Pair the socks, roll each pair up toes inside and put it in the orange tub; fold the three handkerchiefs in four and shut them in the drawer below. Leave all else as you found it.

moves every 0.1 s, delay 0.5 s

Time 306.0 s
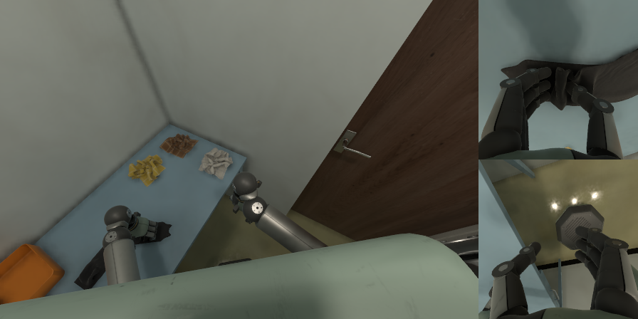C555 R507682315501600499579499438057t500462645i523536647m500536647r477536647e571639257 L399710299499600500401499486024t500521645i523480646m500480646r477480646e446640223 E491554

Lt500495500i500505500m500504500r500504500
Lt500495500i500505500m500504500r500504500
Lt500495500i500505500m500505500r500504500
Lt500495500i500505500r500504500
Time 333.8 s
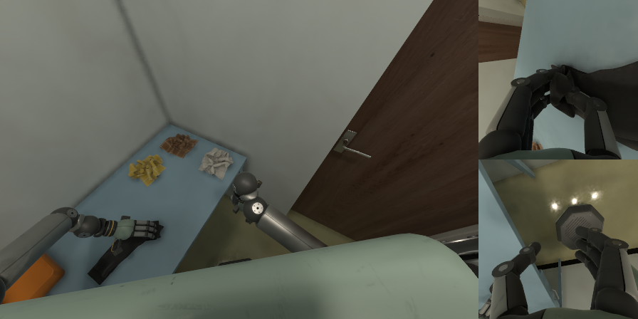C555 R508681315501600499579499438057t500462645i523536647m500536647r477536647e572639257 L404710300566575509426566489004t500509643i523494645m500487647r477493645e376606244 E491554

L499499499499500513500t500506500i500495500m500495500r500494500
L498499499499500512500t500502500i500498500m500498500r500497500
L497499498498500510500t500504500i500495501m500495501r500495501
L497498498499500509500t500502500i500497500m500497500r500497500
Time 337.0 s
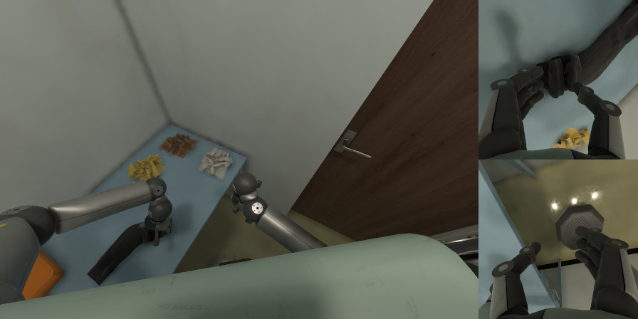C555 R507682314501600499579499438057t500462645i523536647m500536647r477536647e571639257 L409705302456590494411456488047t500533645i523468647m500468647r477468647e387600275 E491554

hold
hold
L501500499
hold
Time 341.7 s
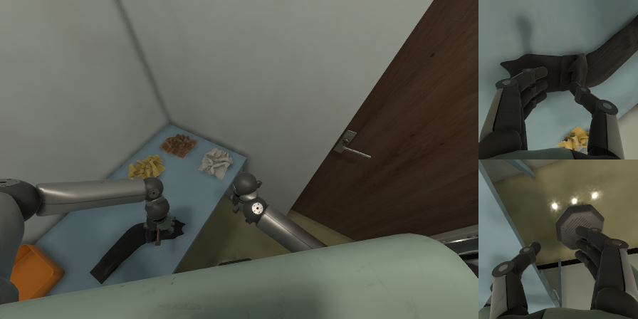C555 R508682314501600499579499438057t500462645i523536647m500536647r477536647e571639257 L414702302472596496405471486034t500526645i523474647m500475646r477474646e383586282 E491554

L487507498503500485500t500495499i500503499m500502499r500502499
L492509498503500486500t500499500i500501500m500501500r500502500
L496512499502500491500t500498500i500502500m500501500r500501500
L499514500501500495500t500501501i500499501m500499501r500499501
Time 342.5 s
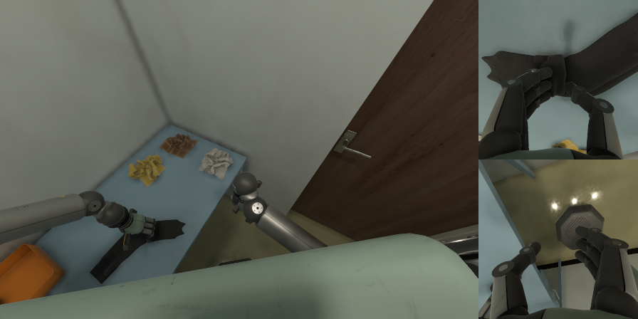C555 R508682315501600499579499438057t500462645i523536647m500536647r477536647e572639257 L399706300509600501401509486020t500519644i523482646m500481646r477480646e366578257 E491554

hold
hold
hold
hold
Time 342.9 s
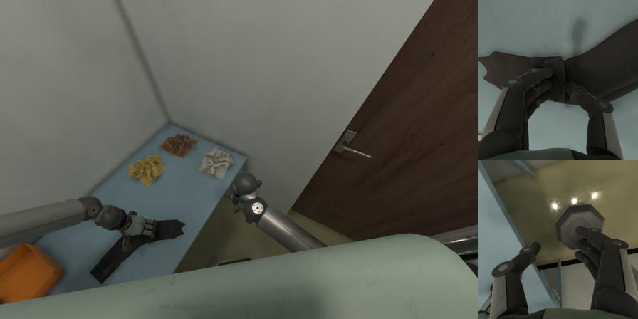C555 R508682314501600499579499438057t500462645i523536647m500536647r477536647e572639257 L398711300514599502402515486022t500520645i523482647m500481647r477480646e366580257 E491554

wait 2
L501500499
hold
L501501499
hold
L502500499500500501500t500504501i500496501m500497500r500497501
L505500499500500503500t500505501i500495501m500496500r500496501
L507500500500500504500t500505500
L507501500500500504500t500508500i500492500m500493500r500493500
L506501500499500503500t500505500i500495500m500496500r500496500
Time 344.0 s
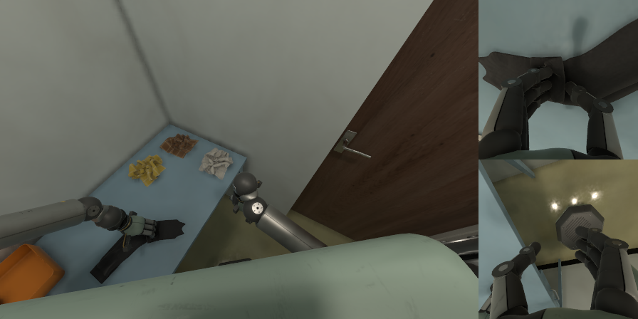C555 R508682314501600499579499438057t500462645i523536647m500536647r477536647e572639257 L398711300515599502402515486021t500520645i523481646m500481647r477481646e366580257 E491554

L506500500499500502500t500508500i500491500m500493500r500493500
L506500500500500502500t500506500m500495500
L506501500500500502500t500509500i500490500m500492500r500491500
L505501500500500502500t500506500i500493500r500493500
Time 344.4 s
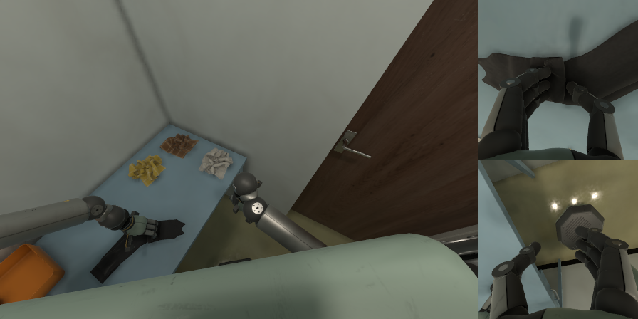C555 R508682314501600499579499438057t500462645i523536647m500536647r477536647e572639257 L400711300510599502402511486027t500523645i523479647m500479646r477479647e367581258 E491554

L505501500500500502500t500509500i500490500m500490500r500490500
L505501500500500502500t500508500
L505500500500500502500t500511499i500490500m500489500r500489499
L505501500500500502500t500509500r500491500
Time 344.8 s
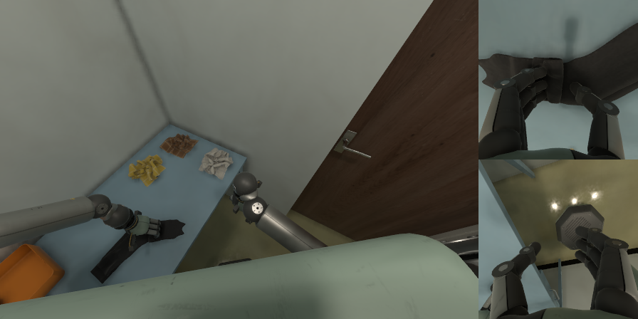C555 R508682314501600499579499438057t500462645i523536647m500536647r477536647e572639257 L401711300507600501401507486038t500529645i523472646m500473646r477473647e368582260 E491554

L505501500t500511499i500491500m500489500r500493500
L505500500500500501500t500510499i500493500m500491500r500498500
L505500500500500501500t500512499i500491500m500489500r500498500
L504501500500500501500t500510500i500497500m500495500
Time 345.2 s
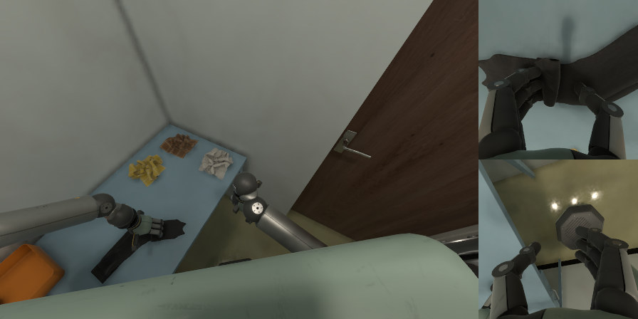C555 R508682314501600499579499438057t500462645i523536647m500536647r477536647e572639257 L403711301505600501401505486051t500535645i523465646m500466646r477466646e369582261 E491554

L505500500500500501500t500511500i500495500r500495500
L505500500500500501500i500497501m500502501
L505501500500500501500t500509500i500493500m500498500r500493500
L504501500t500504500i500495500m500500501r500496500
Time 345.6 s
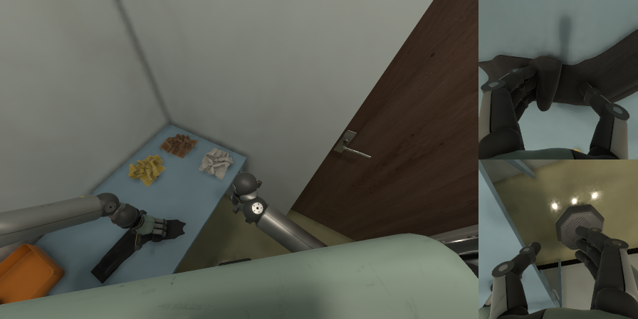C555 R508682314501600499579499438057t500462645i523536647m500536647r477536647e572639257 L405712301503600501401503486074t500546644i523455646m500454646r477458646e370583263 E491554

L505501499t500506500i500491500m500495500r500494500
L505501499500500501500t500502501i500494500m500498500r500498500
L505501500t500504501i500490500m500495500r500495500
L506501500t500500501i500492500m500499500r500498500
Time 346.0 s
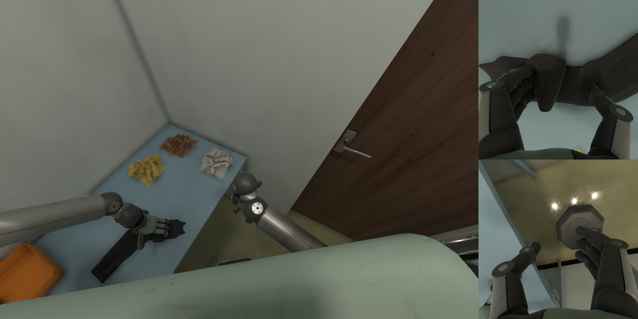C555 R508682314501600499579499438057t500462645i523536647m500536647r477536647e572639257 L406712301502600500401502486087t500556644i523452646m500451646r477454646e371584264 E491554

L506501500t500503500i500488499m500496500r500495500
L506501500t500500501i500490499m500498500r500498500
L506501500t500503500i500488499m500495500r500495500
L506500500t500500501i500493499m500498500r500498500
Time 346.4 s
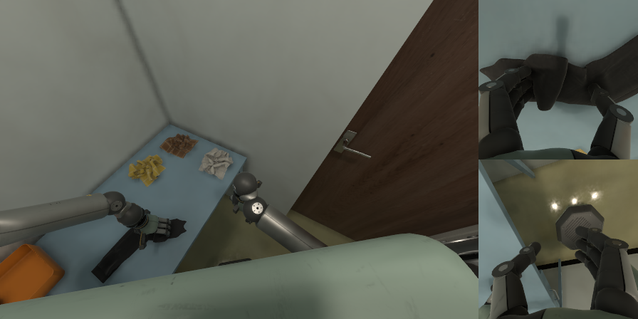C555 R508682314501600499579499438057t500462645i523536647m500536647r477536647e572639257 L408712302501600500401501486094t500560644i523449646m500448647r477449646e371585265 E491554

L506500500t500502500i500492499m500495500r500495500
L505501500t500500499i500496500m500498500r500498500
L505501500t500503499i500494500m500495500r500495500
L505501499t500507499i500492499m500493500r500492500
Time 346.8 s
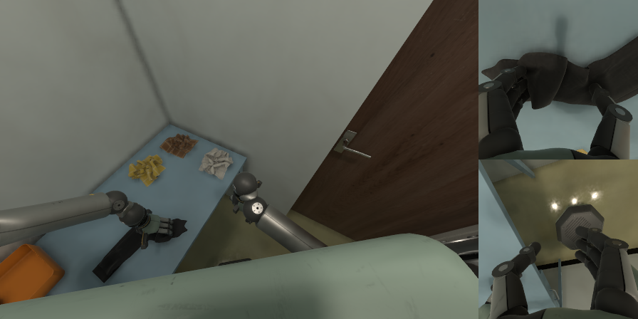C555 R508682314501600499579499438057t500462645i523536647m500536647r477536647e572639257 L410712302501600500401501486099t500562645i523441646m500445647r477445646e372585266 E491554

Lt500512499i500488499m500488500r500490500
L502500499t500510500i500487498m500490500r500490500
Lt500504501i500490498m500493500r500493500
Li500495499
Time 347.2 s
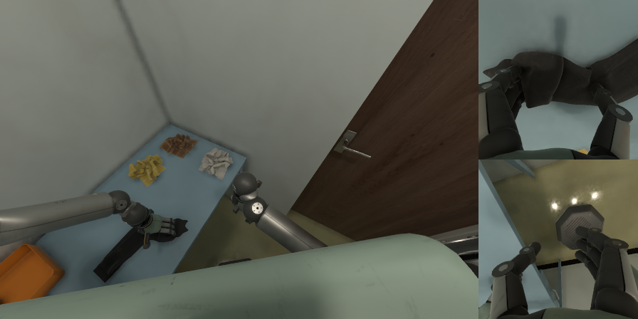C555 R508682314501600499579499438057t500462645i523536647m500536647r477536647e572639257 L411712302500600500401500486106t500564644i523435646m500441647r477441646e373586267 E491554

Lt500498502i500499500
Lt500497502i500502501
Lt500496502i500504502
L500498499500500500500t500496502i500505502
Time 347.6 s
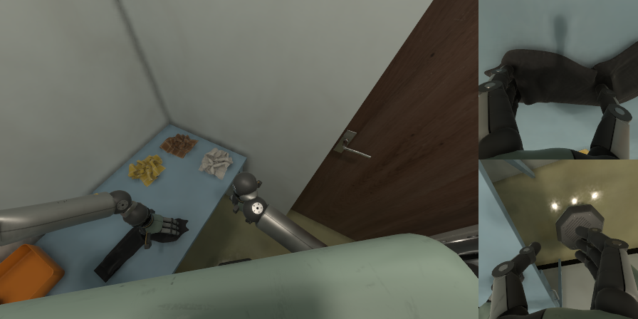C555 R508682314501600499579499438057t500462645i523536647m500536647r477536647e571639257 L412712302501600500401501486126t500574644i523421645m500428647r477430646e373586267 E491554

L500495499i500506502
L499492500t500497500i500507501m500502500r500503500
L499490500t500496499i500509501m500506500r500507500
L500489499t500494499i500510500m500509500r500509500
L501489499t500492499i500510500m500510500r500510500
L501489499t500493499i500510500m500509500r500504500
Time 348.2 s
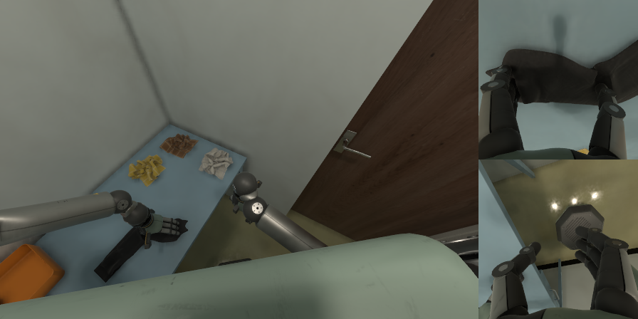C555 R508682314501600499579499438057t500462645i523536647m500536647r477536647e571639257 L412712302500600500401500486126t500573645i523421645m500427647r477427647e373586267 E491554

L501489500i500504500m500504500r500504500
L500491500t500502500i500503500m500503500r500503500
Lt500501500
L501498499t500499500r500502500
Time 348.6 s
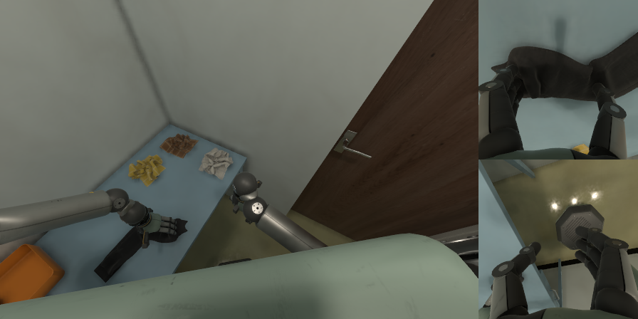C555 R508682314501600499579499438057t500462645i523536647m500536647r477536647e572639257 L411708302500600500401500486116t500567646i523432647m500433647r477434647e371584266 E491554

Lt500498500
Lt500500499i500500499m500499500
R504499500 Lt500498500i500503500m500503500r500503500
R512500501500499500500 L499500498t500494500i500504500m500506500r500505500
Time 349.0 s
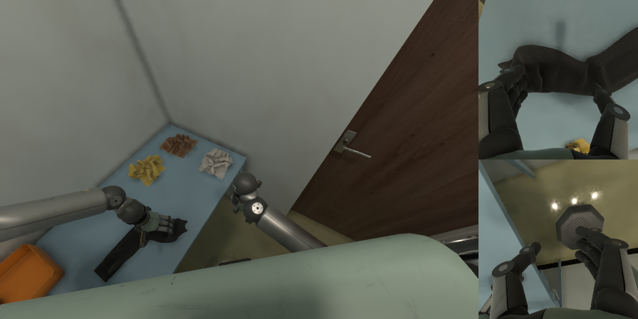C555 R508682314501600499579499438057t500462645i523536647m500536647r477536647e572639257 L411704302500600500401500486103t500561645i523440647m500440647r477440647e370582265 E491554

R521501503 L498501497t500491500i500505500m500509500
R529501505500498500500 L496501496500500501500t500496500i500505500m500504500r500505500
R535501506501497500500 L495502496i500505500m500504500r500505500
R540501507501497500500 L495503496t500499500i500504500
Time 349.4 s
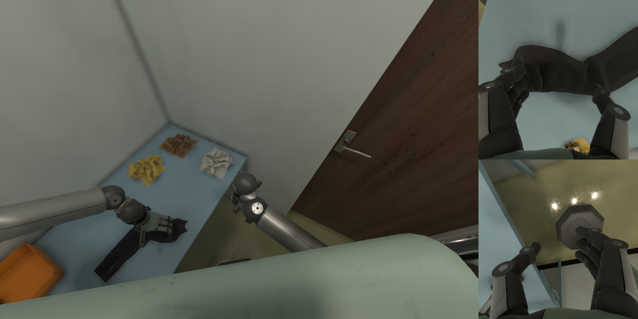C555 R508682314501600499579499438057t500462645i523536647m500536647r477536647e572639257 L411704302500600500401500486102t500561645i523441647m500441647r477442647e370582265 E491554

R542501508500497500500 L496503496i500503500
R542501508500498500500 L497504496500500501500t500497500
R542502508501498500500 L498505497t500499500r500501500
R542502508501497500500 L499506498t500495500i500503500m500502500r500503500
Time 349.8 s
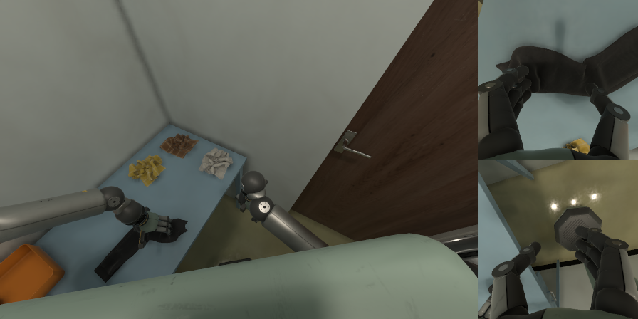C555 R516682316501600499580499440057t500462645i523536647m500536647r477536647e575639253 L410705301500600500401500486089t500555645i523446647m500448647r477446647e370582264 E491554

R541501507500497500500 L500506499t500498500i500501500m500501500r500501500
R537501507500497500500 L500506499t500497500i500502500r500502500
R531501505 L500505499t500499500i500499500r500499500
R522500504501499499500 L500503499
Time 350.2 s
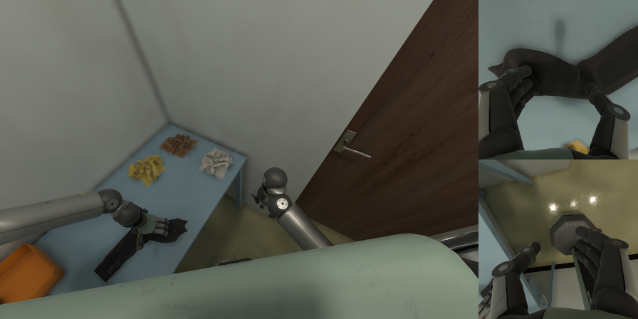C555 R533683320500600499582499443057t500462645i523536647m500536647r477536647e578638246 L408706300499600500401499486087t500554645i523450647m500450647r477450647e369582263 E491554

R515500502 L501502499
R507500500 L501501499
hold
hold
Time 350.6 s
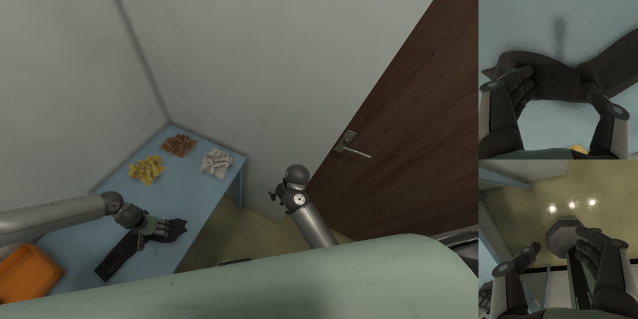C555 R550684323499600500585501447057t500462645i523536647m500536647r477536647e576638241 L407709300499600500401499486083t500552645i523452647m500451647r477451647e370584263 E491554

Lm500500499
hold
L500500499
hold
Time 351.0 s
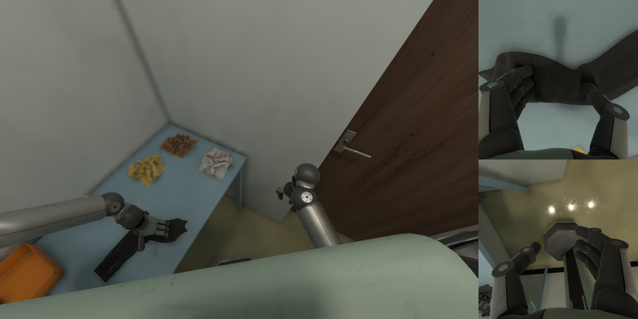C555 R557684325500600500585500448057t500462645i523536647m500536647r477536647e576638240 L407711300499600500401499486083t500551645i523451647m500451647r477451647e370584263 E491554

hold
hold
Lm500500501
L501500499
L501501499
Lm500501500
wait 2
L500501499
hold
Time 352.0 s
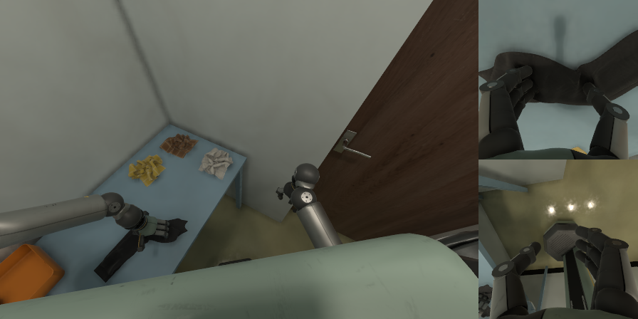C555 R557684325500600500585500448057t500462645i523536647m500536647r477536647e576638240 L407711300499600500401499486083t500551645i523451647m500450646r477451647e370584263 E491554

L502501499m500501501
L504501499500501501500
L507500500500502501500
R501500500 L510501500500504500500
L513501500500505500500
L514500500500505501500m500498500
L515501501500506501500
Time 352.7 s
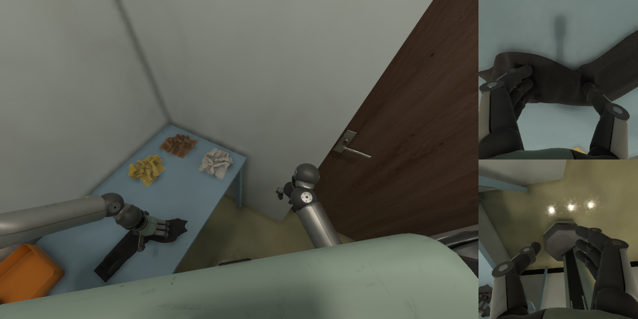C555 R557684325500600500585500448057t500462645i523536647m500536647r477536647e576638240 L407711300499600500401499486083t500551645i523451647m500450646r477451647e370585263 E491554

L516501501500506501500m500497500
L516501501500506501500m500496500
L516501501500506500500
L516501501500506500500m500496500
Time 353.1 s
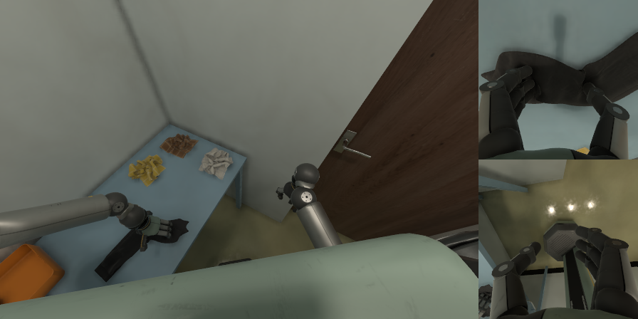C555 R557684325500600500585500448057t500462645i523536647m500536647r477536647e576638240 L411711300500600500400500491080t500551645i523451647m500453647r477451647e371585265 E491554

L516501500500506501500m500496500
L515500500500505501500m500496500
L513501500500504501500m500496500
L510501501500503501500m500496500
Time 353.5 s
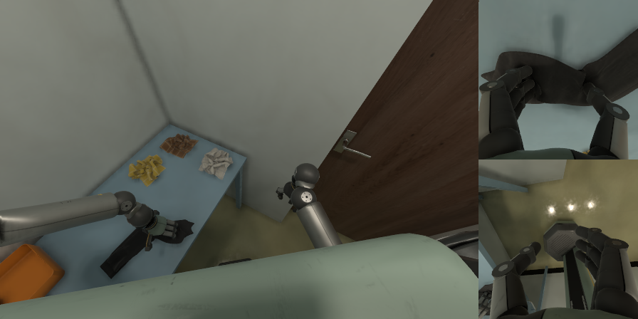C555 R557684325500600500585500448057t500462645i523536647m500536647r477536647e576638240 L416711301499600500400499499080t500551645i523451647m500453647r477451647e374587268 E491554

L507500500500502500500
hold
hold
hold
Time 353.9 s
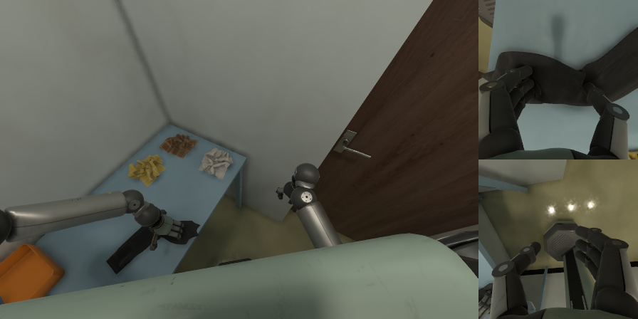C555 R557684325500600500585500448057t500462645i523536647m500536647r477536647e576638240 L423712301499600500400499508082t500551645i523451647m500451647r477451647e376589271 E491554

hold
hold
L501501499m500499500
L502501499
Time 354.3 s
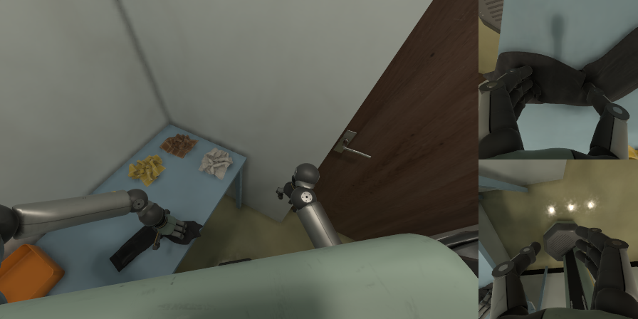C555 R557684325500600500585500448057t500462645i523536647m500536647r477536647e576638240 L425712302500600500401500512084t500551645i523451647m500449646r477451647e377589272 E491554

L505501498
L507501496m500499500
L508501495t500500499
L509501495m500500501
L508501495
L506501496
hold
